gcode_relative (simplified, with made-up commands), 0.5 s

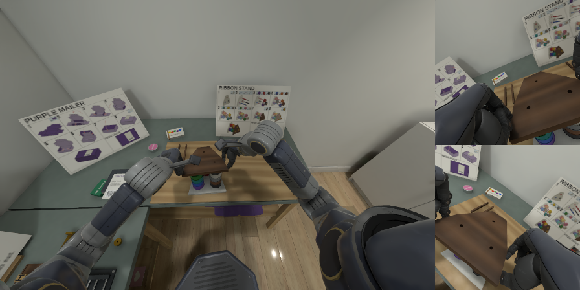R 435 -94 181, -11 21 -97, 99 14 -8, 11, tips 12 28 124, 15 65 125, 7 43 72, -10 40 65, -21 40 59. L 439 70 181, 15 -19 -97, -98 -11 -13, 0, tips 21 -44 80, 17 -48 124, 6 -44 75, -10 -40 66, -23 -38 59. Base. Camera 111 -13 640, 67 -10 -73, -15 -99 0

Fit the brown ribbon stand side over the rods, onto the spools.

T1 G91 G1 X-0.7 Y-0.3 Z-4.3 A0.4 B-0.9 C0.1 S11.0
T2 G91 G1 X-0.3 Y-0.6 Z-3.8 A0.2 B-0.6 C-0.1 S0.0
